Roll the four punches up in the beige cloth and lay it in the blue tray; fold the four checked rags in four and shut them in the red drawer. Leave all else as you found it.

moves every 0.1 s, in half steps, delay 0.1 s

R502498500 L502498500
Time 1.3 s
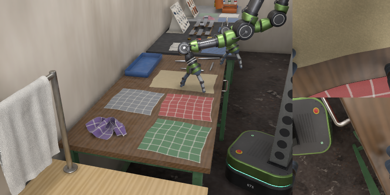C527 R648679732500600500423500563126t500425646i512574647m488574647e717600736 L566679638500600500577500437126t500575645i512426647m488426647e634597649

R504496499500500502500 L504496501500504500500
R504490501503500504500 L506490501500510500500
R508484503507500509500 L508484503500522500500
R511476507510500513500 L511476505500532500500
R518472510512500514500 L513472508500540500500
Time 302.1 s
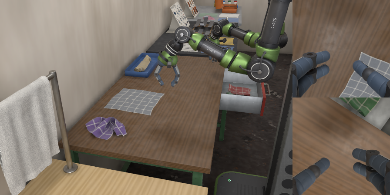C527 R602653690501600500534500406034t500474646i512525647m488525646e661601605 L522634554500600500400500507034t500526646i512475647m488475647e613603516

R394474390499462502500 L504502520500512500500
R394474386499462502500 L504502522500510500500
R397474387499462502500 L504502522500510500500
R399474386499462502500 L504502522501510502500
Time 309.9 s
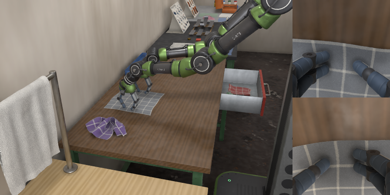C527 R490682638500600500594500465033t500475645i512525646m488525646e590607624 L471682588500600500406500534034t500526646i512475646m488475647e562604543

Rt500504500i500495500m500496500 Lt500495500i500505500m500505500
hold
Rt500505500m500496500 Lt500495500
Rt500504500i500496500m500496500 Lt500495500i500504500m500505500
Rt500504500i500496500m500496500 Lt500495500i500504500m500505500
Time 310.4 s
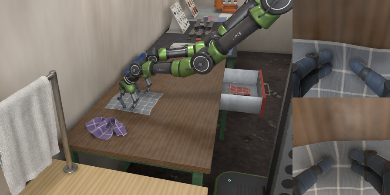C527 R489682638500600500594500465026t500478645i512521646m488521646e590607624 L471682588499600500406499534025t500522645i512479646m488479646e562604543

Rt500504500i500496500m500496500 Lt500495500i500504500
Rt500504500i500496500m500496500 Lt500495500i500504500m500504500
Rt500504500i500496500m500496500 Lt500495500i500504500m500504500
Rt500504500i500496500m500496500 Lt500495500m500504500
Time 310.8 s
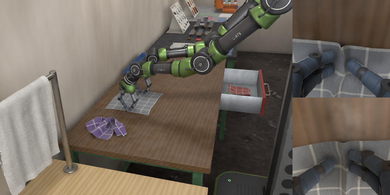C527 R489682638500600500594500465017t500483645i512517646m488517646e590607624 L471682588499600500406499534015t500516645i512483646m488484646e562604543

Rt500504500m500496500 Lt500496500i500504500m500504500
Rt500504501i500496501m500496501 Lt500496500m500504500
Rt500504501m500496501 Lt500496500i500503500m500504500
Rt500504500i500496500m500496500 Lt500496501i500503501m500504501
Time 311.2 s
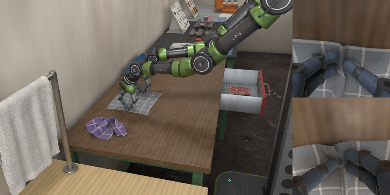C527 R489682638500600500594500465008t500487646i512512647m488512647e590607624 L471682588499600500406499534005t500511645i512488646m488489646e562604543

R506506500t500505500i500495500m500495500 Lt500496501i500503501m500504501
Rt500506500i500495500m500494500 Lt500496500i500504500m500504500
Ri500495500 Lt500494500i500505500m500506500
Rt500505500i500495500m500494500 Lt500494500i500505500m500506500
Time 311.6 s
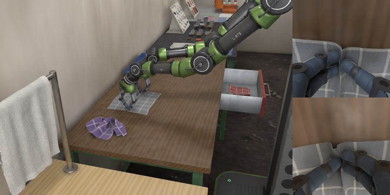C527 R489682638500600500594500465000t500491646i512509647m488509647e590607624 L471682588499600500406499534000t500507646i512490647m488492647e562604543

Rt500501499i500494499m500493499 Lt500499500i500505500m500506500
Ri500494499m500495499 Lt500500499i500507499m500502499
Ri500493499m500498499 Li500508499
Rt500505498i500497499m500496498
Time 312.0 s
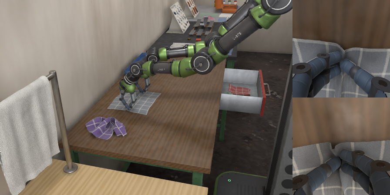C527 R490682638500600500594500465000t500490646i512506647m488506648e590607624 L471682588499600500406499534000t500508646i512493647m488494648e562604543

Rt500510496i500495497m500493497 Lt500494498i500503498m500505498
Rt500515494i500492495m500489495 Lt500490496i500506497m500508497
Rt500516493i500490495m500488495 Lt500485493i500509495m500511495
R506502500 L505502496t500485493i500511495m500512495
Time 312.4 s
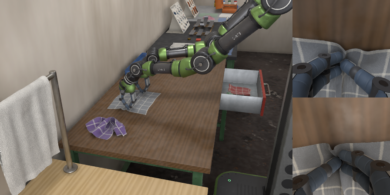C527 R489682638500600500594500465000t500492646i512505646m488506647e590607624 L471682588499600500406499534000t500507646i512494647m488494647e562604543

R506496500500500500500m500488495 L505496496
R506486500501500502500 L505486496501500502500
R506474500501500504500 L506474498
R506462500 L508462498501500504500
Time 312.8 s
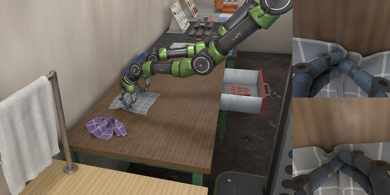C527 R490681638500600500594500465000t500493645i512505646m488505647e591608624 L471681588499600500406499534000t500506645i512494647m488495647e562605543

R507454502501500504500 L510454499501500504500
R509450502501502504500 L511450501501500504500
R509446503501502504500 L511446501501500504500
R512438505 L514438504501498504500
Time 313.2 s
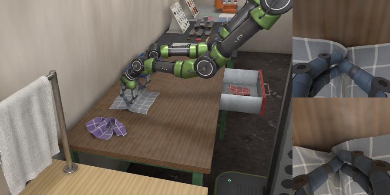C527 R490674638497600501593503464000t500493645i512505646m488505647e595611623 L472674588497600501406497534000t500506645i512494647m488495647e566608541

R515432508501502502500 L518430505
R519422509501504502500 L525424507
R524418511 L530418510500496500500
R529422512501504502500 L534422510500496500500
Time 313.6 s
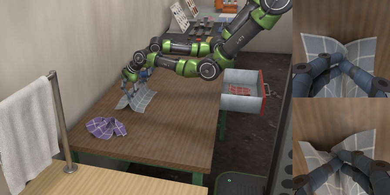C527 R492665639496600501593504463000t500493645i512505646m488505647e597612624 L474665589496600501406495533000t500506645i512494647m488495647e569610540

R531428514 L537426512
R533438513 L541438511501496502500
R537450512500504500500 L543448510
R545460511 L550460508
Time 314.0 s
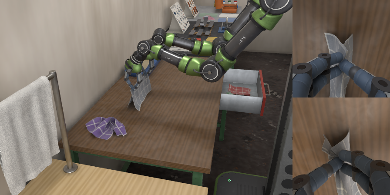C527 R497654641495600501592505462000t500493645i512505646m488505647e600614624 L480654591495600501405495531000t500506645i512494647m488495647e572612540

R551466510500504500500 L557466508
R559470509 L564470506
R567474507500504500500 L571474506499498498500
R575478507 L576478504
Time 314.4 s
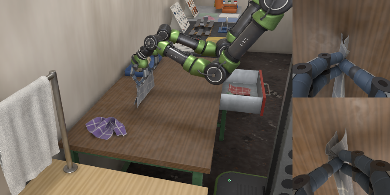C527 R504649643495600501592505460000t500493645i512505646m488505647e605617624 L488649592494600502405494531000t500506645i512494647m488495647e577615540

R578482504 L582482502
R574488503499502498500 L578488502
R563492502499502498500 L565492501500498500500
R544496501 L544496501
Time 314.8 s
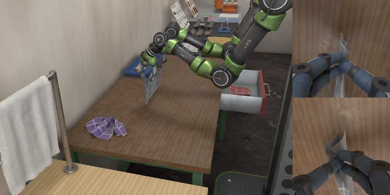C527 R515646644495600501591505459000t500493645i512505646m488505647e613621624 L500646593495600501405495530000t500506645i512494647m488495647e584619538

hold
hold
hold
hold
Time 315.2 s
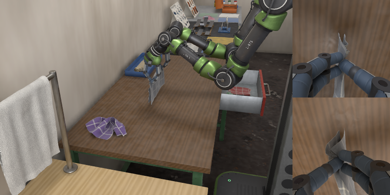C527 R519646644495600501591505458000t500493645i512505646m488505647e617623623 L504646593495600501404495529000t500506645i512494647m488495647e587621537

hold
hold
hold
hold
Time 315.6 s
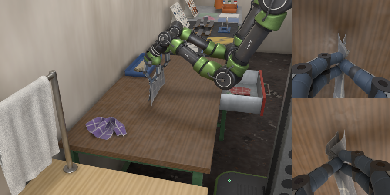C527 R519646644495600501591505458000t500493645i512505646m488505647e617623623 L504646593495600501404495529000t500506645i512494647m488495647e588621537

hold
hold
hold
hold
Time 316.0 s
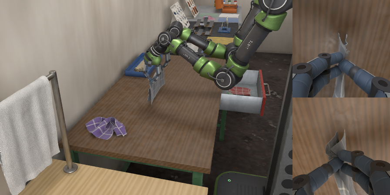C527 R519646644495600501591505458000t500493645i512505646m488505647e617623623 L504646593495600501404495529000t500506645i512494647m488495647e587621537

hold
hold
hold
hold
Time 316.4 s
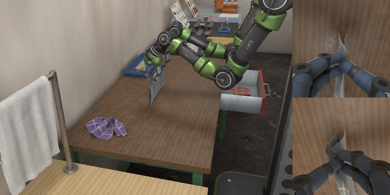C527 R519646644495600501591505458000t500493645i512505646m488505647e617623623 L504646593495600501404495529000t500506645i512494647m488495647e587621537

hold
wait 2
R504498499 L503500497
R511502497502500501500 L511502495
R521506494 L520508492501500502500
